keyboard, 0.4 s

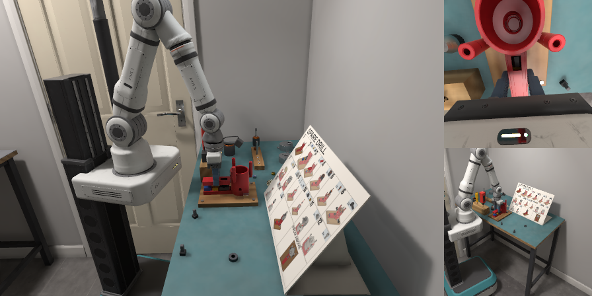R -46 491 856, 0 100 0, -3 0 -100, 33. Camera 564, -2 39 92, 100 5 0

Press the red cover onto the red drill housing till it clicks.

> a1 f8 x13
